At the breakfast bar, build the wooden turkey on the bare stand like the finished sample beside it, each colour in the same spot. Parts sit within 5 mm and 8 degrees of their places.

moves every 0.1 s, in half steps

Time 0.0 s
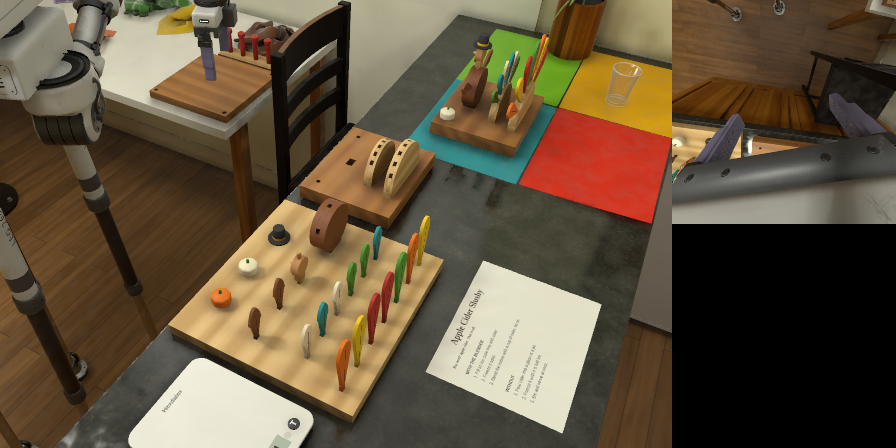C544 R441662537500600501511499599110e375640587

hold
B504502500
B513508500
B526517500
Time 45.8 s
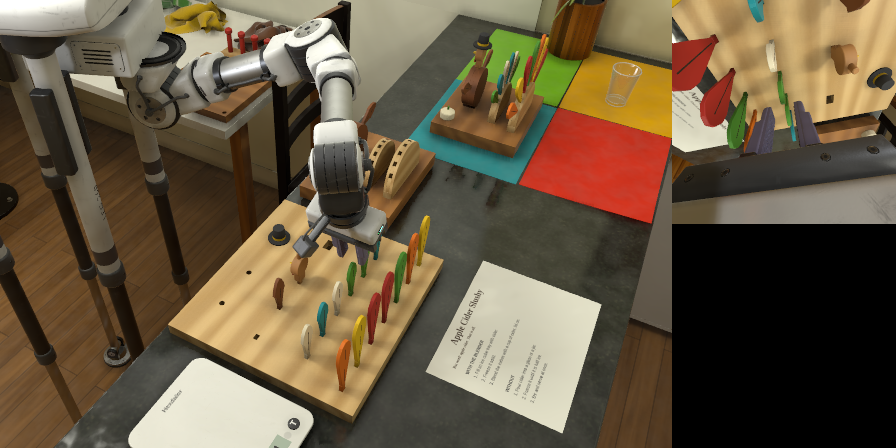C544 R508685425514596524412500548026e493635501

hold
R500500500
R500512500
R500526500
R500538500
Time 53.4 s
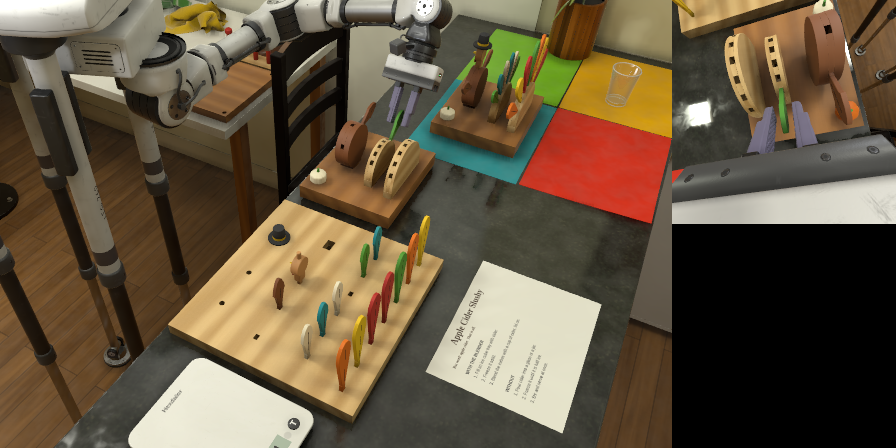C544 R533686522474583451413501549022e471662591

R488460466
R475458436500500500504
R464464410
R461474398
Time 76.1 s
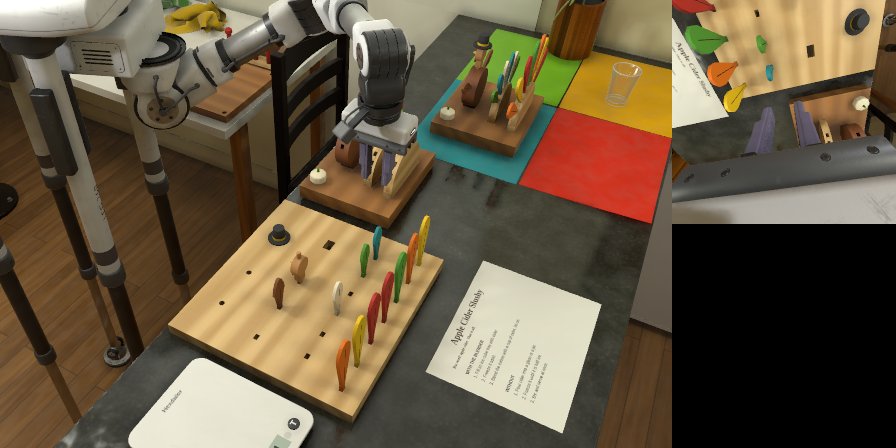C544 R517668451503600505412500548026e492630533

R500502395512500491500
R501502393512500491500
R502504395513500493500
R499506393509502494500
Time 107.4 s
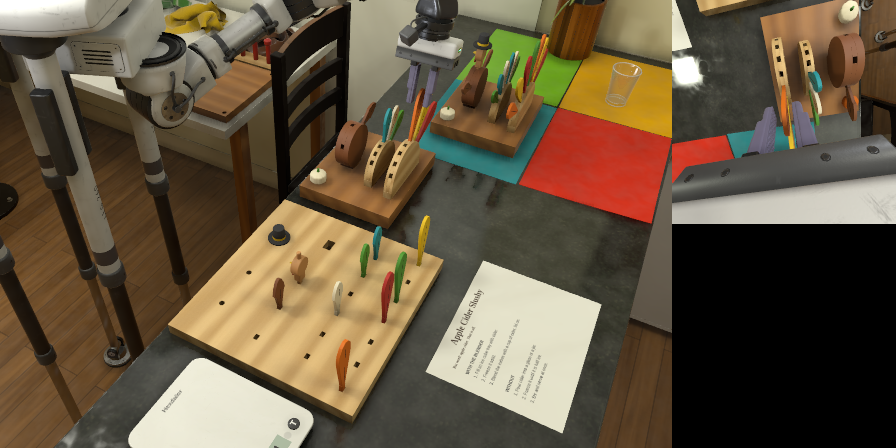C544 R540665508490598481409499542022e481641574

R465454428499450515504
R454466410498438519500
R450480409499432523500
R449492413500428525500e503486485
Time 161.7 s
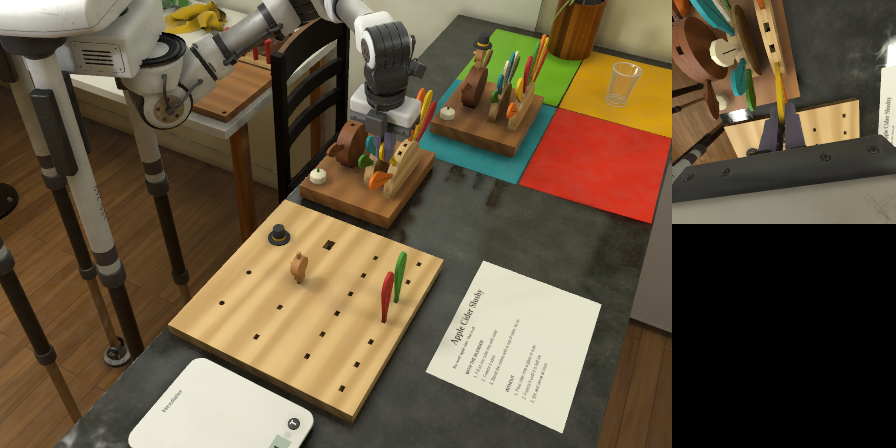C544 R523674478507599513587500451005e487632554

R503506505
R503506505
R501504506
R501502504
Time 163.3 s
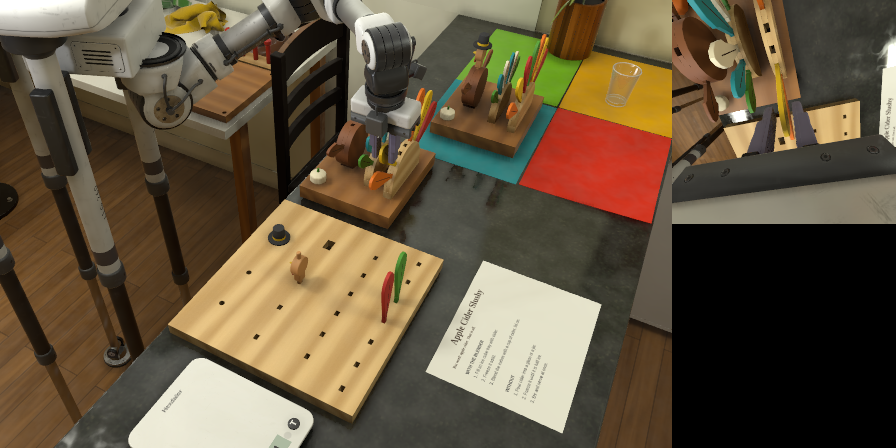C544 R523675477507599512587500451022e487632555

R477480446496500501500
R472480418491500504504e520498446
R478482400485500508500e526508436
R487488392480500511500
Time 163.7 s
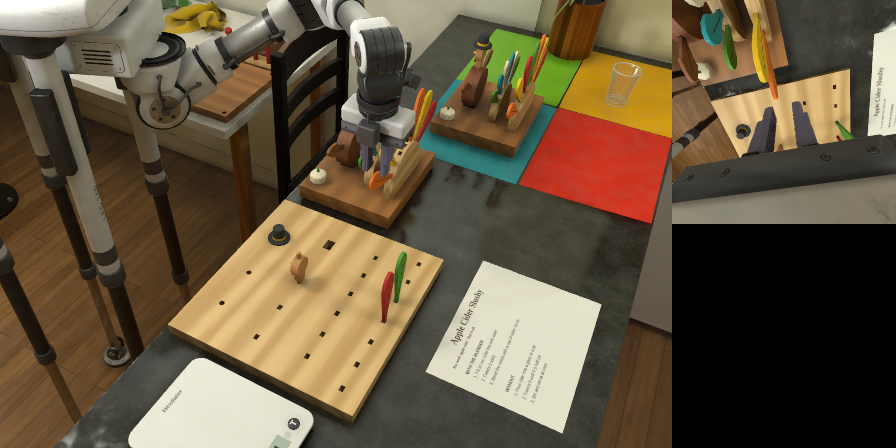C544 R518671460503600505587499451022e491632544

R498492387476500512500
R506496386472500513500
R512498386473498515500
R515500388473498515500
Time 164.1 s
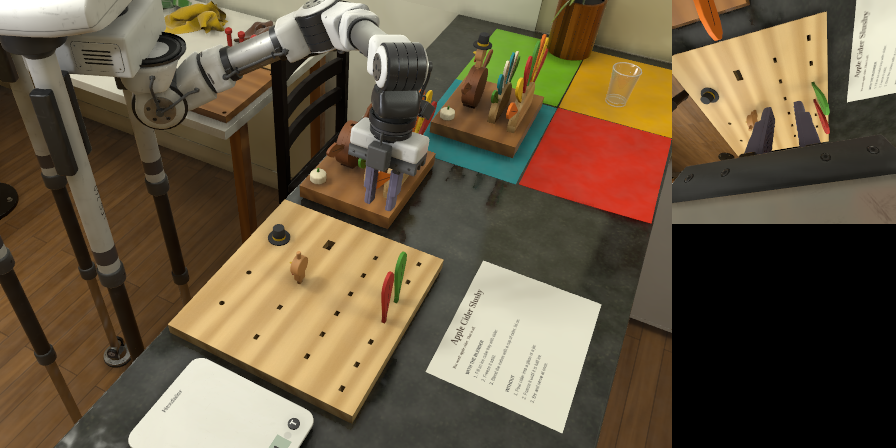C544 R519670436493599486588500452026e496636529

R516506387474500512500
R515510390476500510500
R509516401481500509500
R503522417487500505500
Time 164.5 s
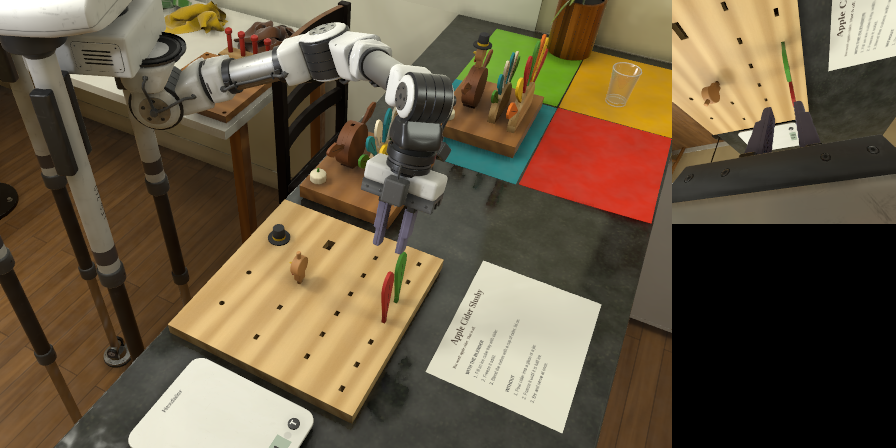C544 R521672415485595472587500452026e498642513

R499526445492500502500
R497524472
hold
R500504498
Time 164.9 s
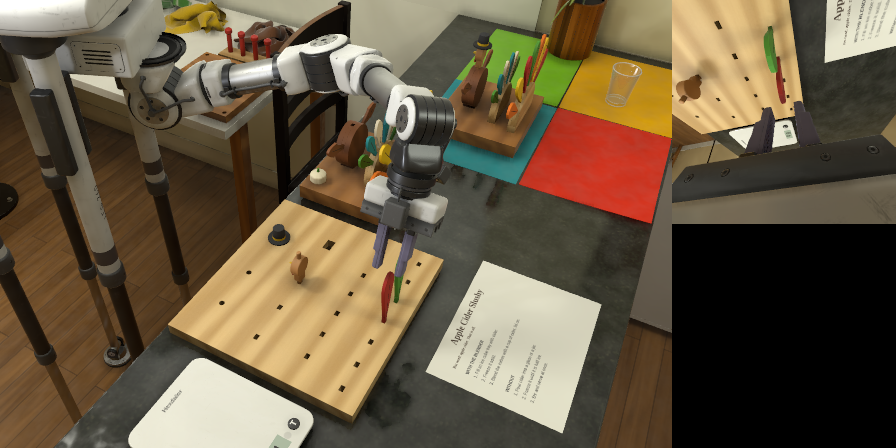C544 R520676409484594470588499452026e498645508

hold
hold
R500514500
R500530500
R500546500
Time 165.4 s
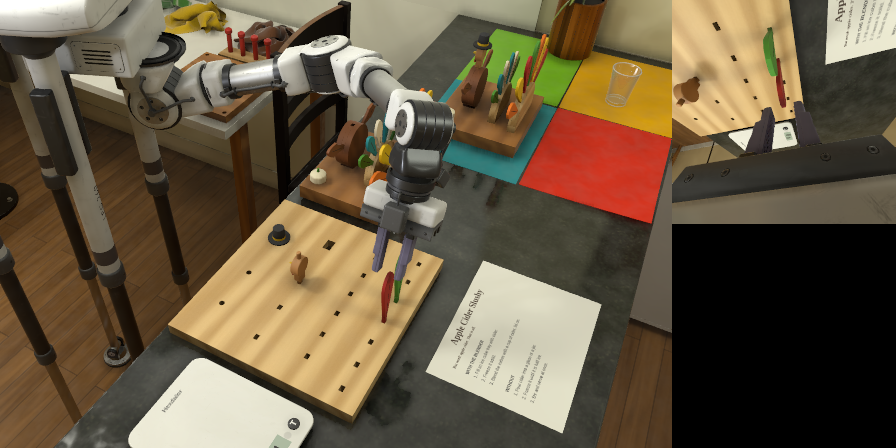C544 R520679409485594470588499452026e499647509

R500550500
R502544500e508530508
R500534500
R500518500
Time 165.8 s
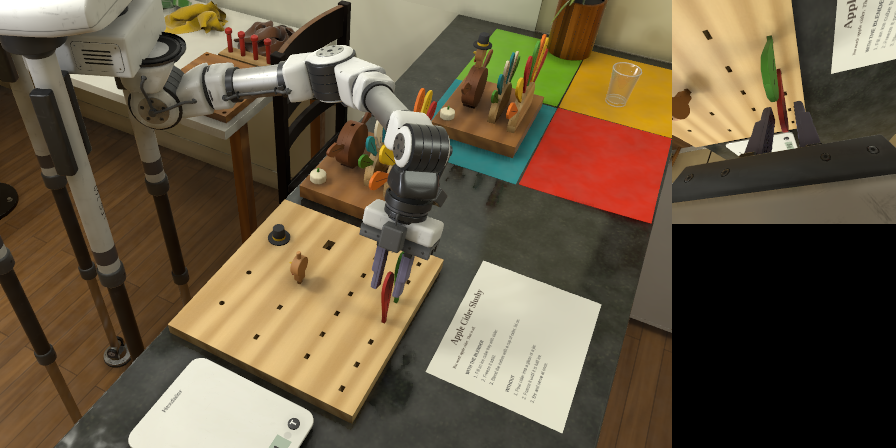C544 R520688409484594470588499452026e500652510

R500506502
hold
R500500500500500500474
hold
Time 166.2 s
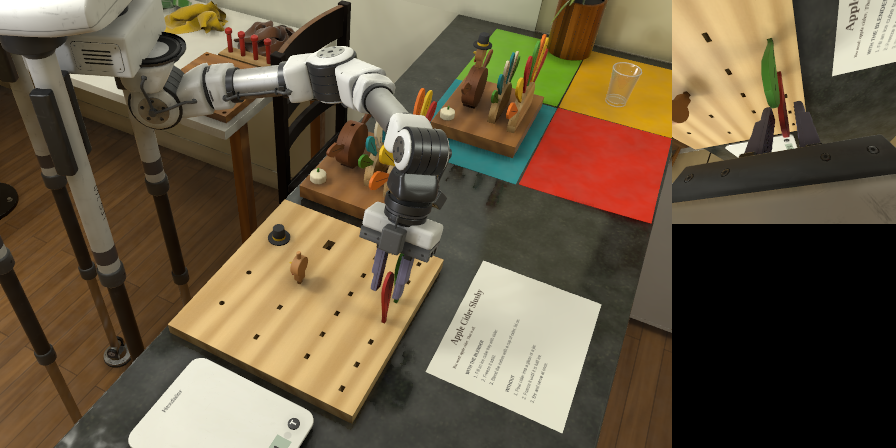C544 R521688409484594470588499452026e500652510

hold
hold
hold
hold
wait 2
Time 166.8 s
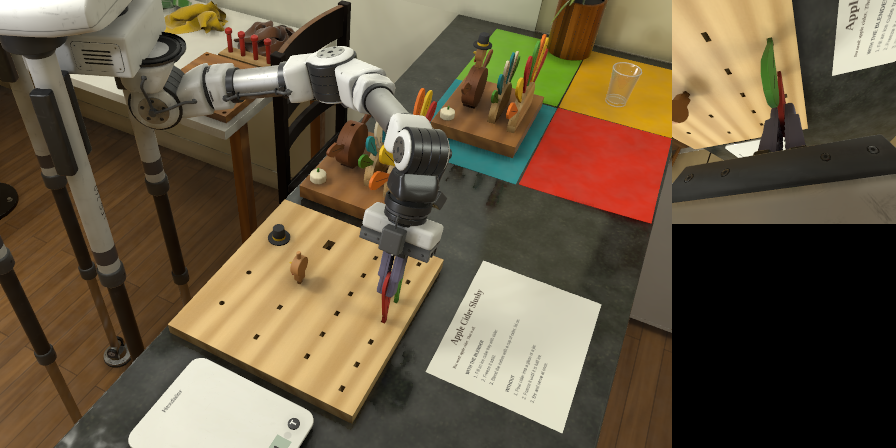C544 R520688409484594470588499452005e500652510

R500486500
R499472502
R494458510
R487450524502500500500
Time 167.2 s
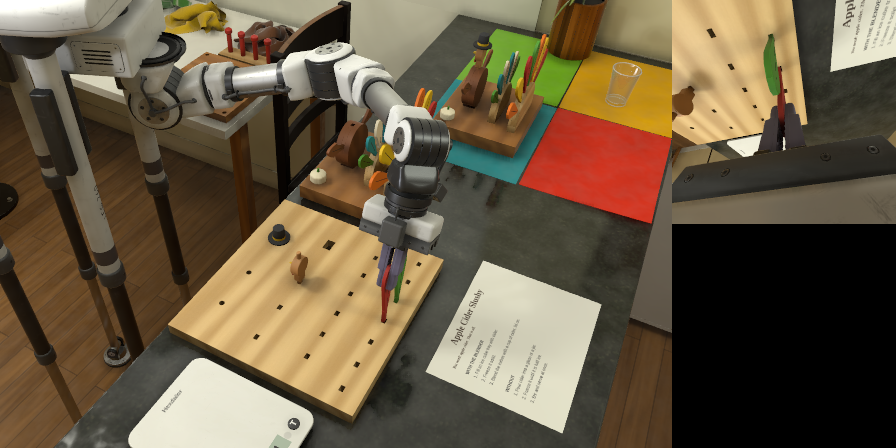C544 R520684410484594470588499452005e500650511

R483448551506500499500
R482452578509500496500
R496454597511500493500
R510460604515502494500
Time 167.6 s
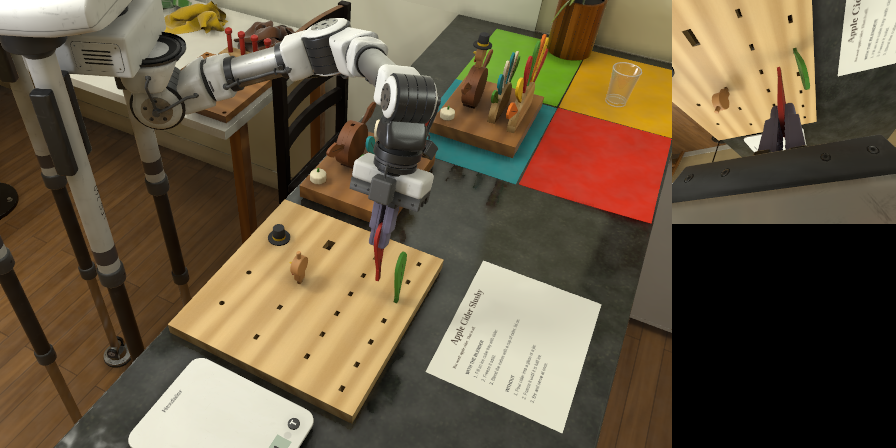C544 R517673424488596475588498452005e498642522

R526462603517502494500
R536464600517500492500
R540466599519500491500
R540468601519500491500
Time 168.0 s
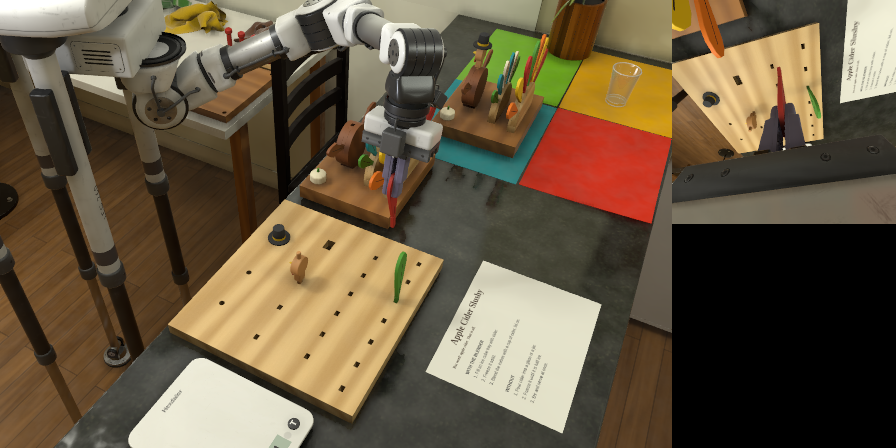C544 R524666445493599486587499451005e495636533

R537468602517500492500e483480543
R531472604515500492500
R517476607515500492500
R503482606511500495500
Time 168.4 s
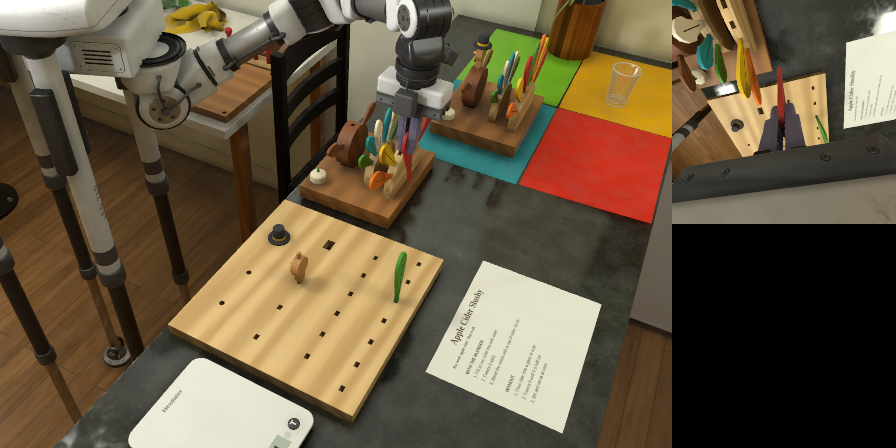C544 R531660467499600497587499451005e491632544

R488492597507500496500
R479504583
R480514556
R488516529
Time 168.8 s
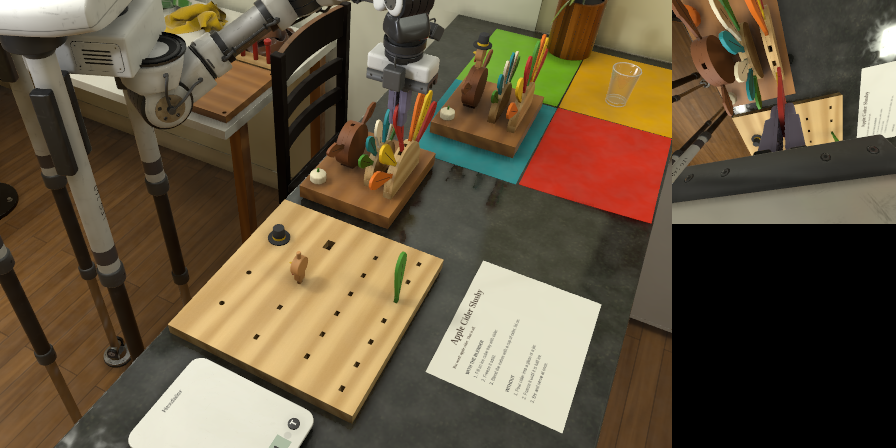C544 R528660484501600500587499451005e485631559

R496510509
hold
R500500500
hold
hold
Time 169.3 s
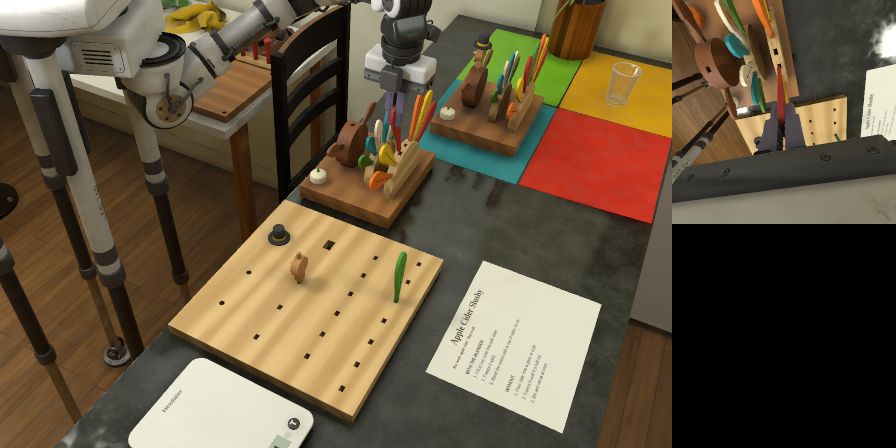C544 R527661486501600501587499451005e484632560

R502504500
R502506501
R501508504
R501510504
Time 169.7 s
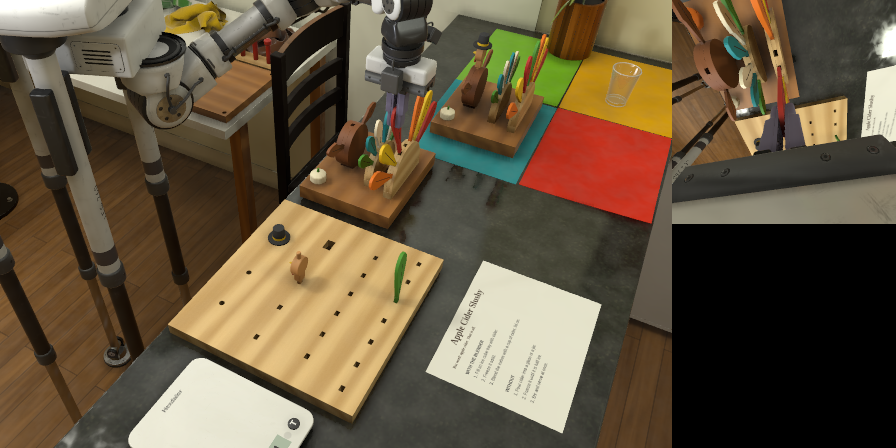C544 R527663486501600501587499451005e484632561

R503510503
R502510501
R500510502
R501510504
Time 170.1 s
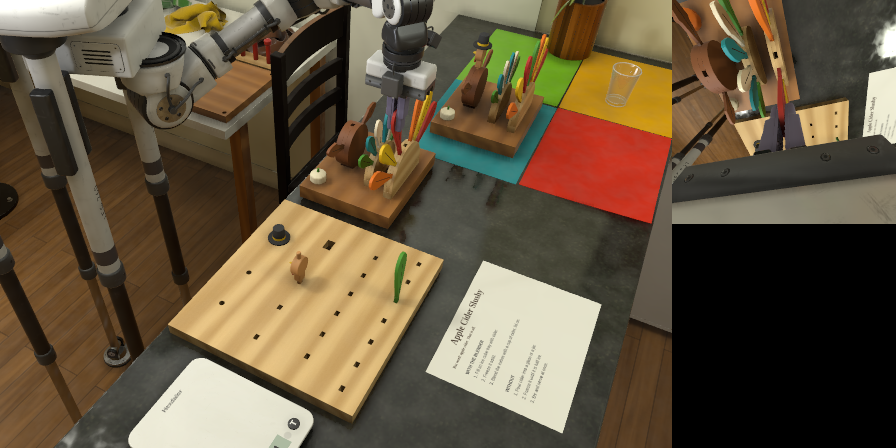C544 R528665487501600500587499451005e484633562

R501510504
R503510503e505512503
R503510503
R503510503
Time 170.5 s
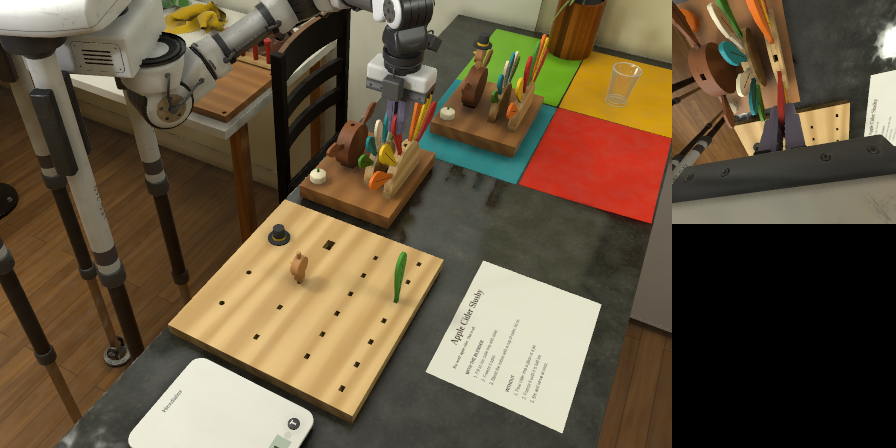C544 R528667487501600500587499451005e485635562

R501510504
R501508504
R501508504
R501510504
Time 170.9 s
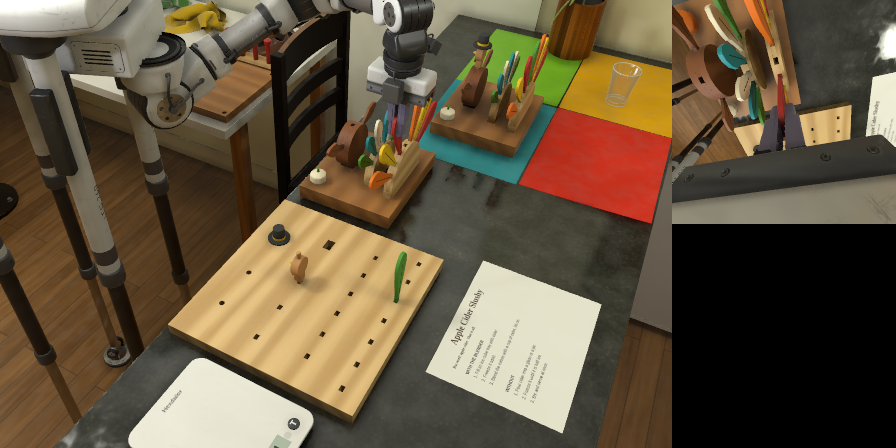C544 R529669488501600500587499451005e485636563

hold
R500502500
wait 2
R500502500500500502517
hold
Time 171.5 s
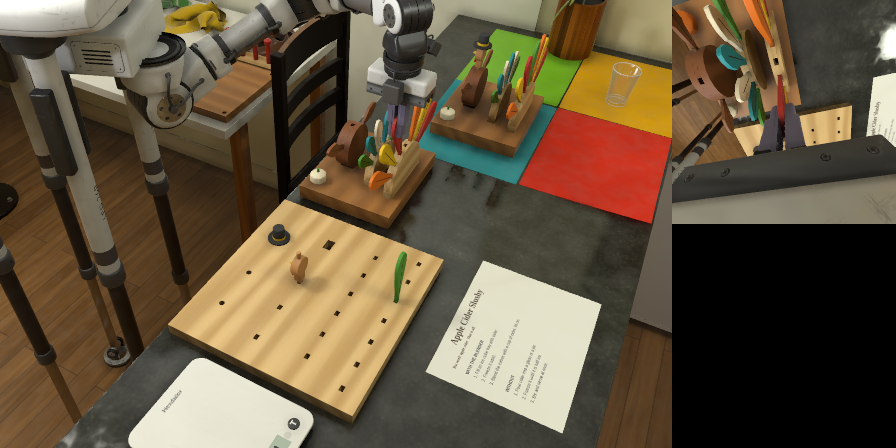C544 R529669488501600501587500451005e485636563

hold
hold
hold
hold
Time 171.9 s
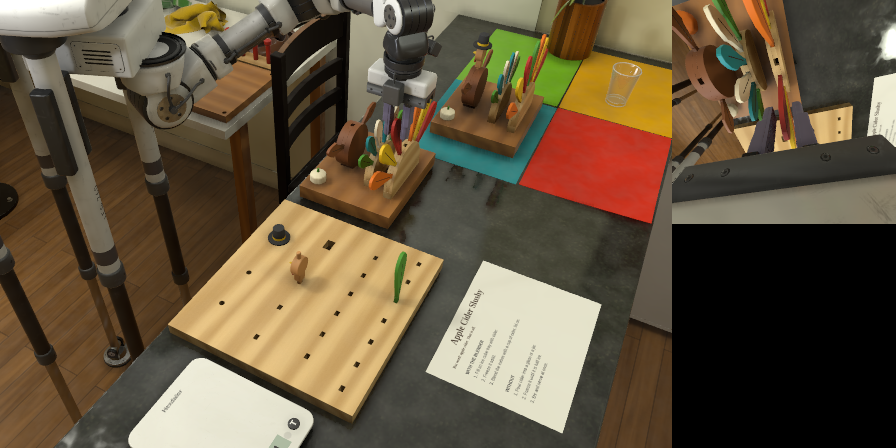C544 R529669488500600501587500451022e485636563

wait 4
R496490491
R489478478
R479470447
R475468420498500500504
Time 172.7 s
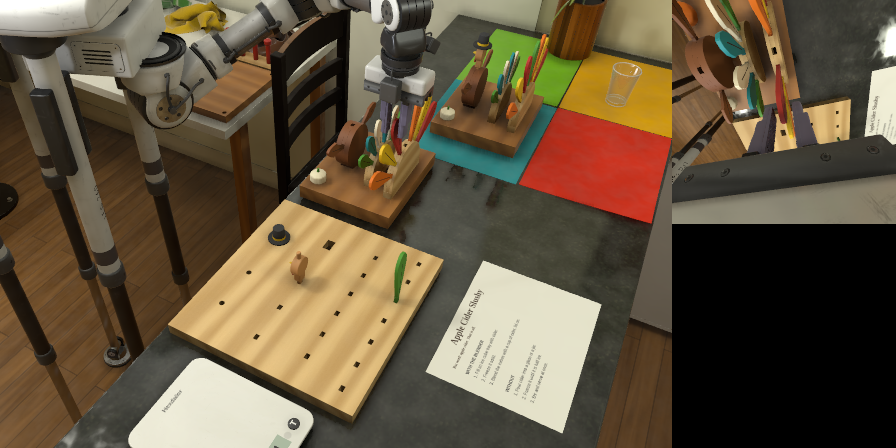C544 R526666483500600501587500451022e486634560

R480478400
R491490393496500501500
R503500390496500501500
R509508389494500501500
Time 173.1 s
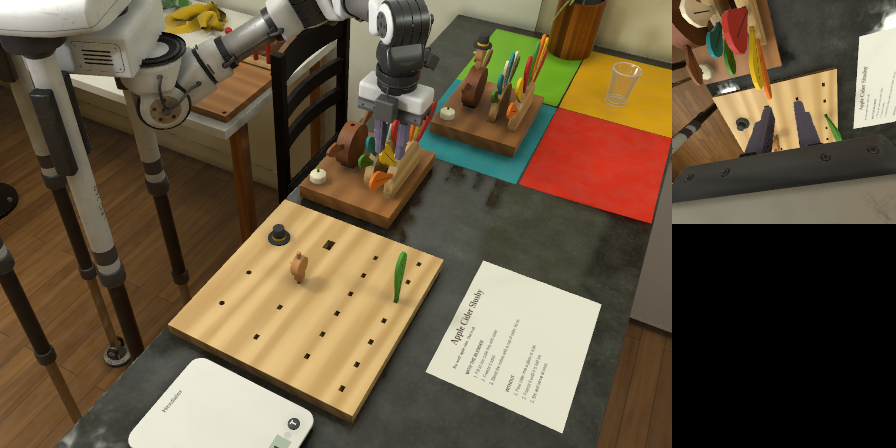C544 R524663462499600498587500451026e491631542

R513516390494500501500e527516407
R515524392494500501500e523522406
R516530393e516524404
R514534396496500501500
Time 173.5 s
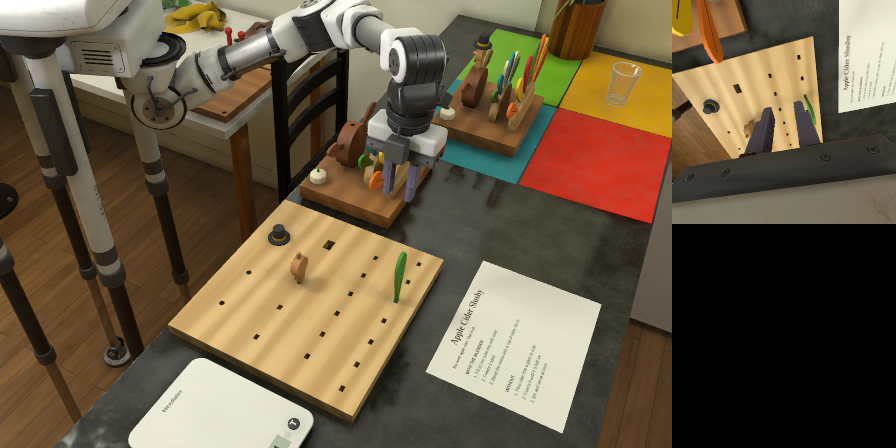C544 R526667439498600495587499451026e495634522

R508536404
R503538419
R500536447498500499500
R500528473
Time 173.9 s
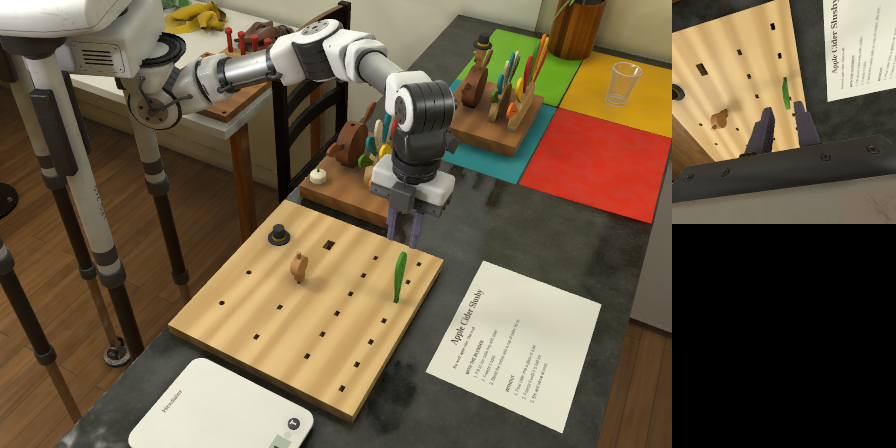C544 R527674422497600494587499451026e495639507

R500516492
hold
hold
hold
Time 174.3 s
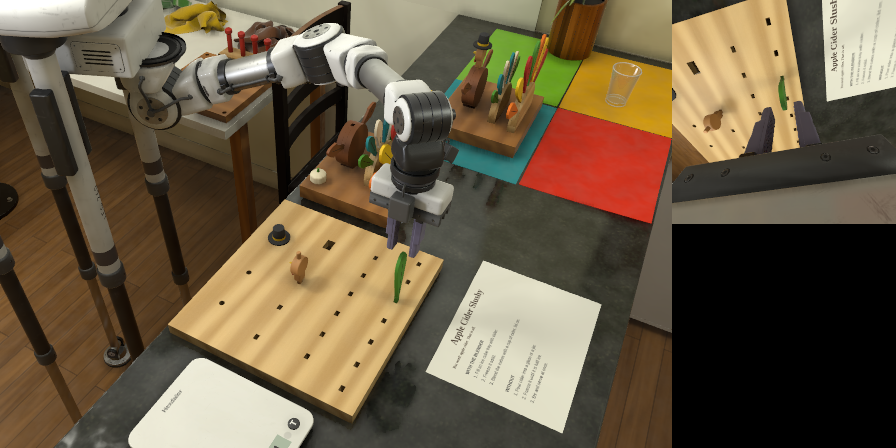C544 R527676421498600493587499451026e496640506

R500514500
R500528500
R500544502
R500548502500500502500
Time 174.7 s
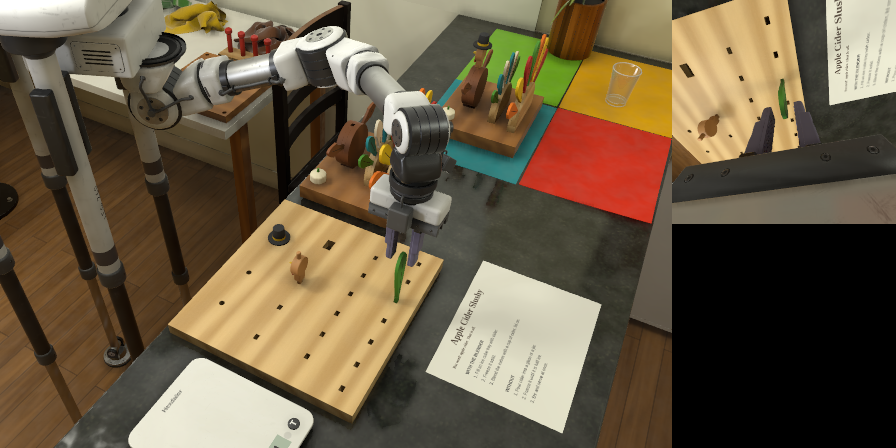C544 R527683421498600493587499451026e497642508

R500544502
R500532498
R500516500
hold
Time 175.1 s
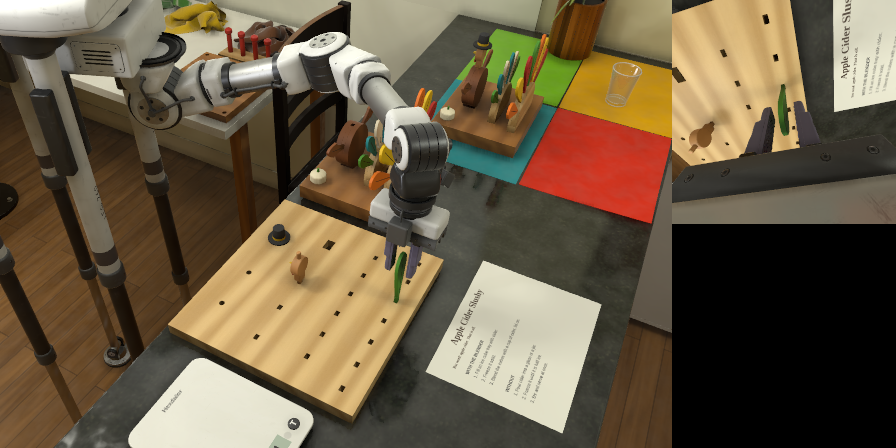C544 R527688421497600493587499451026e498645508

R500500500
R498500499500500500474
hold
R500500500
hold
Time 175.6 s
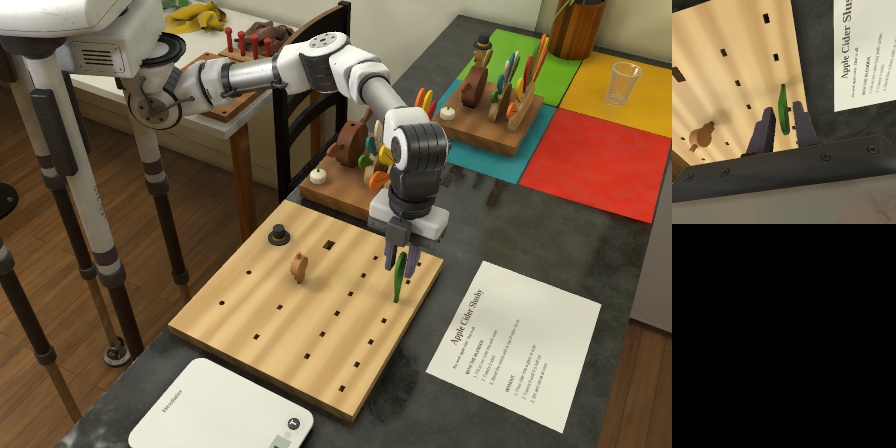C544 R527688421497600493587499451016e498645509

hold
hold
hold
hold
R500486500
